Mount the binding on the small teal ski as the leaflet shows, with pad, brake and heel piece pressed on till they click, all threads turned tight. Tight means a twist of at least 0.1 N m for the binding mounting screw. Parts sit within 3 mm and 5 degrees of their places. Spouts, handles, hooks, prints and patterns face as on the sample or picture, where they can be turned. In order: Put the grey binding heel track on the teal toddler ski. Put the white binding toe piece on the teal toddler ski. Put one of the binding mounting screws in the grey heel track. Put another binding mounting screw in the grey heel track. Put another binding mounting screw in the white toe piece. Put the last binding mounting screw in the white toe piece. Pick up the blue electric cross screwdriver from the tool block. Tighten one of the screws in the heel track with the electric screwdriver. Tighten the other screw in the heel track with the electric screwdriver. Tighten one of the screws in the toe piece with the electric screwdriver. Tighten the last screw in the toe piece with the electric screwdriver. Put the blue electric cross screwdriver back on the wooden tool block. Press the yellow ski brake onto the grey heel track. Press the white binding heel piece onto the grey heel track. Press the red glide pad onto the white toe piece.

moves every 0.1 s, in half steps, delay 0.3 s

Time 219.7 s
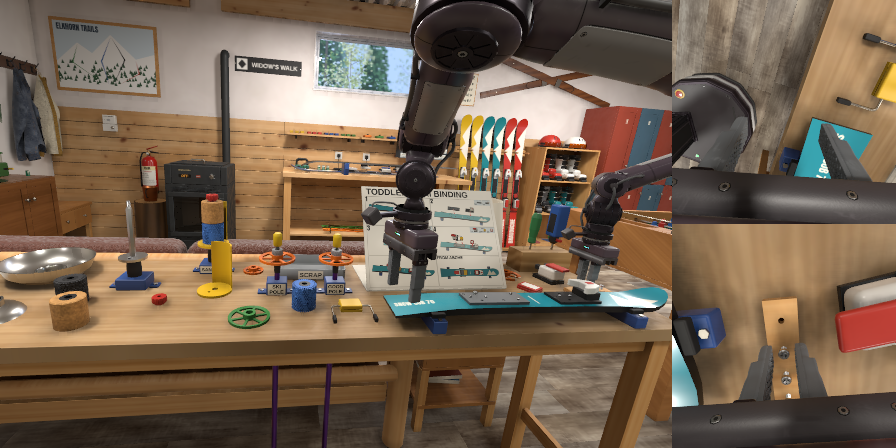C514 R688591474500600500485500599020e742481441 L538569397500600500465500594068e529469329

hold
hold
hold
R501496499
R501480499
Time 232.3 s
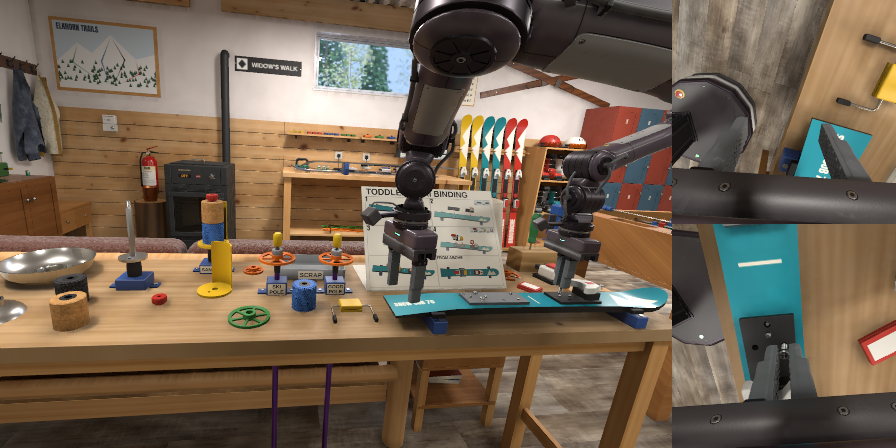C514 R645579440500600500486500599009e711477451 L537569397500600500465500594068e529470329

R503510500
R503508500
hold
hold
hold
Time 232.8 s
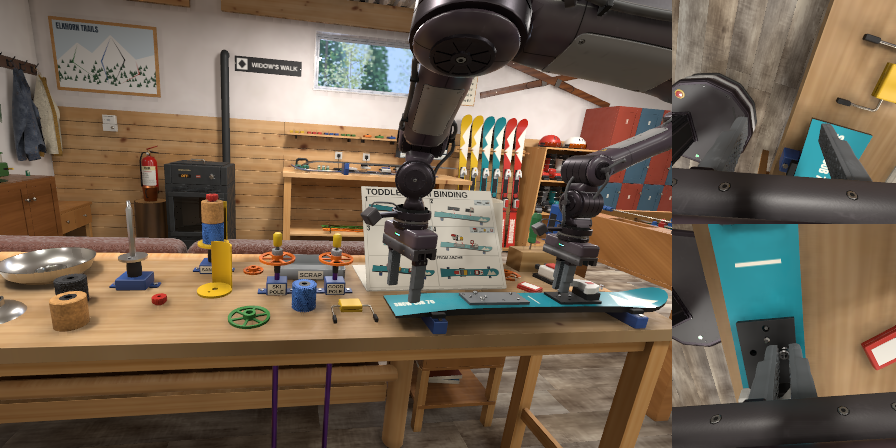C514 R645582440500600500486500599009e710478452 L537569397500600500465500594068e529470329

R501498499500500500511
hold
hold
hold
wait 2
R504490498
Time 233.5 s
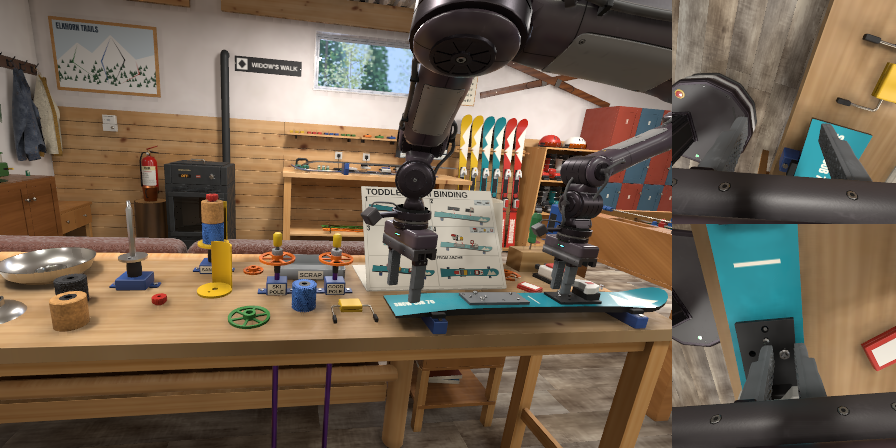C514 R645582440500600500486500599020e710478452 L537569397500600500465500594068e529470329

R504476498
R510456504
R523440513
R548448525
R572470540
R585492550e580492476
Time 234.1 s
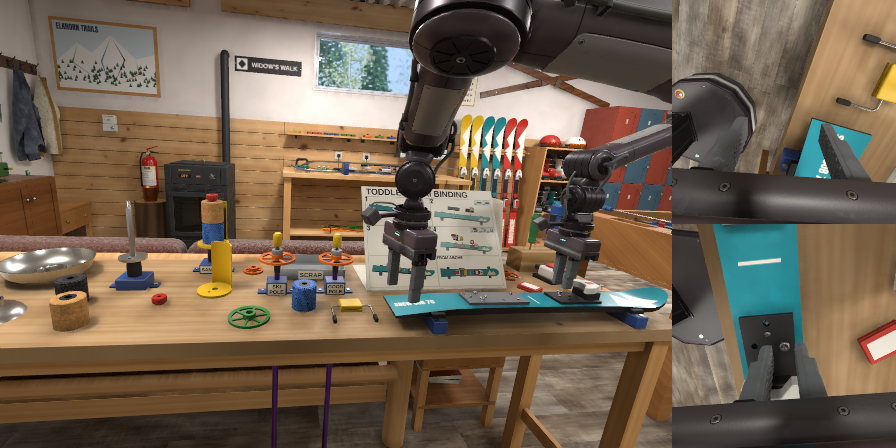C514 R647575441500600500486500599020e715474451 L537569397500600500465500594068e529470329

R588504552e574498474
R588510552e571506471
R587514551
R585518550
R584518551
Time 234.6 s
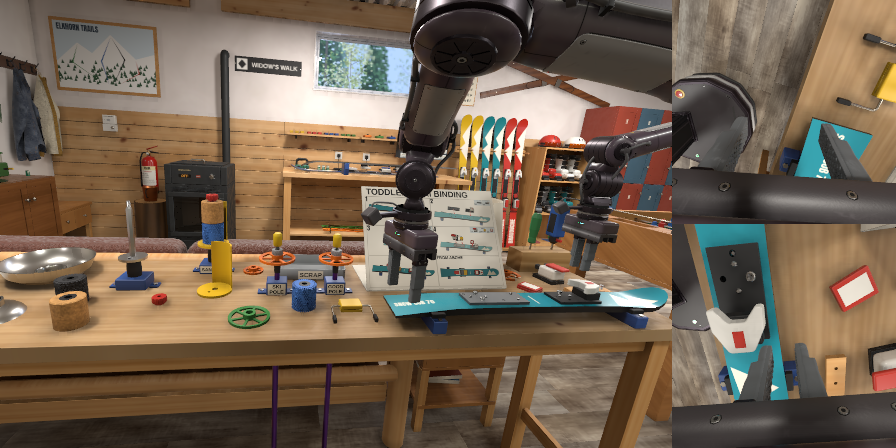C514 R667570453500600500486500599020e737473444 L538569397500600500465500594068e529470329

R584520551
R584520551
R578528546
R568538539
R549542527
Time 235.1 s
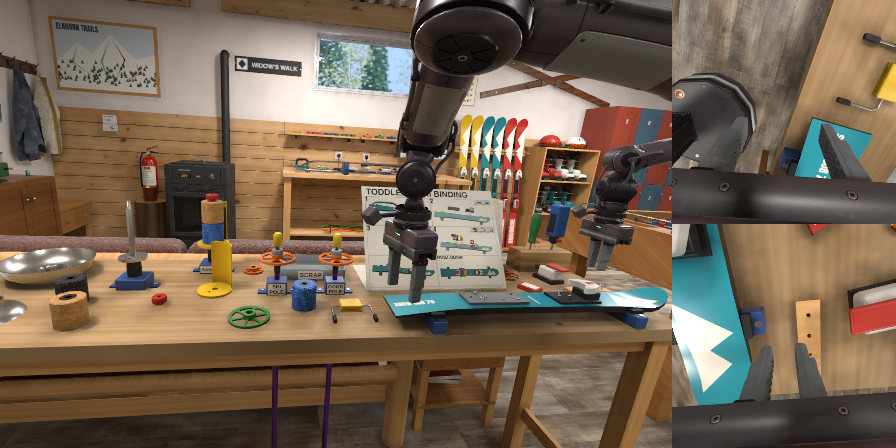C514 R692576469500600500486500599020e751477435 L538569397500600500465500594068e529470329

R523538513
R509526503
hold
hold
R499496499501500501500
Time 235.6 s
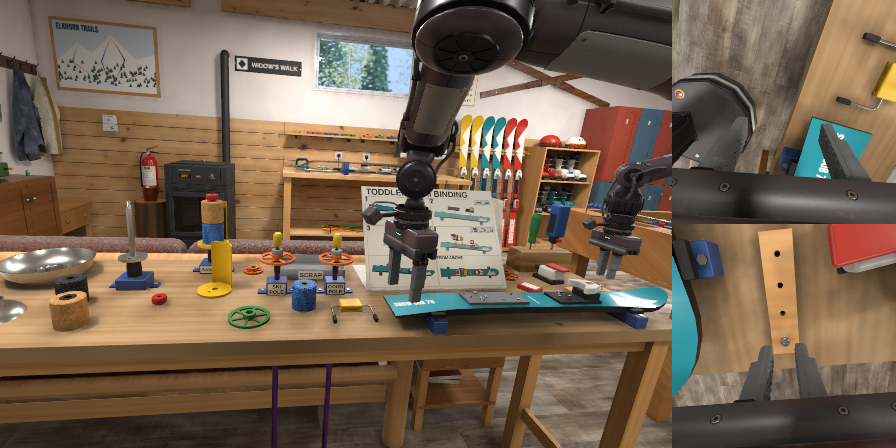C514 R703586476500600499486501599020e752480434 L538569397500600500465500594068e529470329

R499498499
hold
R500504497
R500516497
R500522497
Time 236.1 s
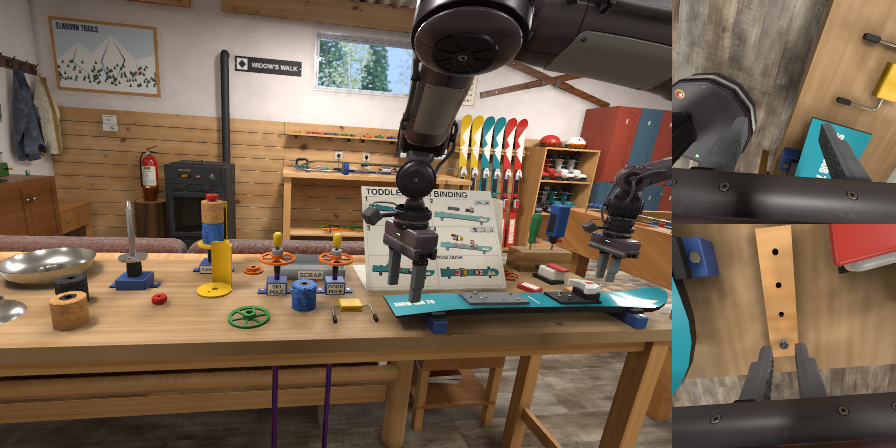C514 R703586476500600500486500599020e752480434 L538569397500600500465500594068e529470329

R500520497e489512509
R500514500e492512506
R501506499e495508506
hold
hold
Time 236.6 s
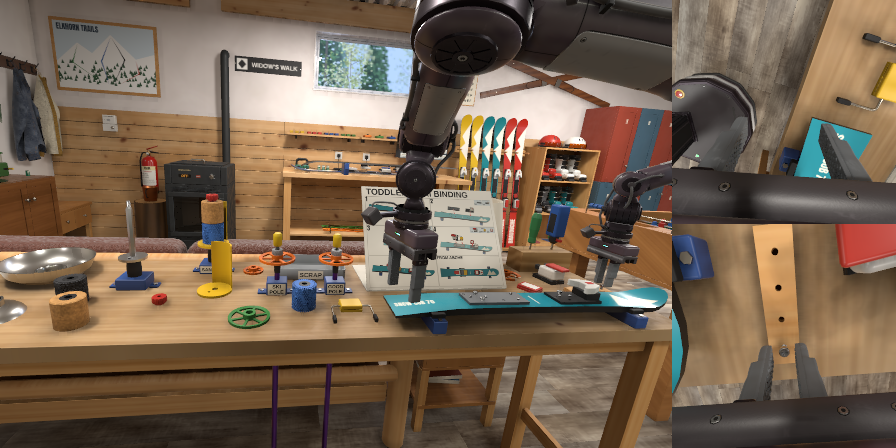C514 R703591476500600500486500599020e751482435 L538569397500600500465500594068e529470329

hold
R500498497500500500480
hold
hold
hold
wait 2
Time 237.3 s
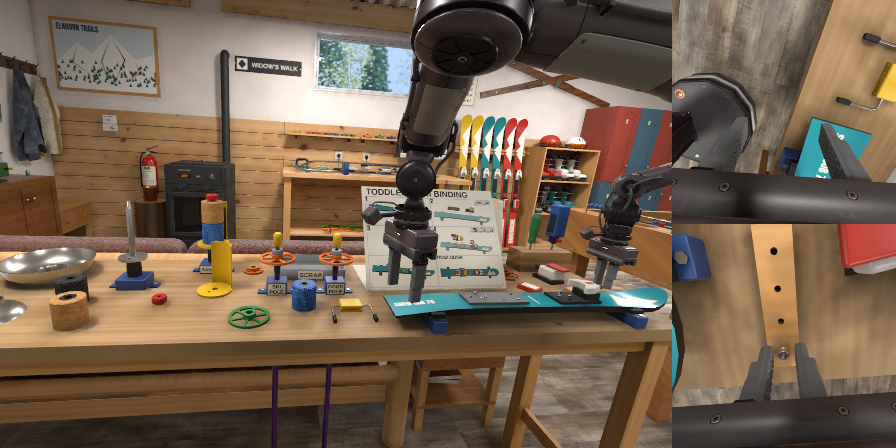C514 R703591476500600500486500599020e751482435 L538569397500600500465500594068e529470329

hold
hold
R501488499
R501470499
R497446494
R490420490
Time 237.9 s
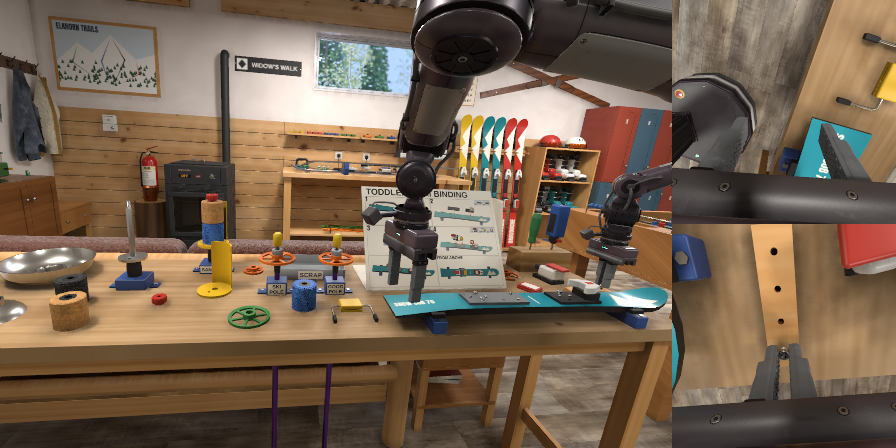C514 R703590476500600500486500599009e751482435 L538569397500600500465500594068e529470329

R472414477
R448430456
R427454440
R417476433
R413486432e450484538
